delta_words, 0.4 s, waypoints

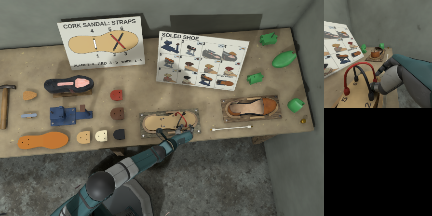R 122 1427 321, 15 69 71, 98 -17 -5, 13, tips 15 27 124, 15 67 125, 7 43 70. Base. Camera 1482, 0 96 28, 100 0 0

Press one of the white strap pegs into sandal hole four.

R left 4 up 14 near 38 tipleft 1 open 1t500499500i499501501m499500503 B500500500
